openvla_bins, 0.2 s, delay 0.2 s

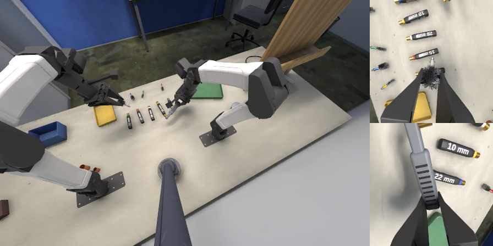R -38 -102 682, -28 25 93, -79 -61 -7, 21. L -277 -93 547, 36 35 86, 0 92 -38, 27. Camera 626, 0 -47 -88

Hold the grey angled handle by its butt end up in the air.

117 120 130 143 106 124 55 128 128 128 128 128 128 75
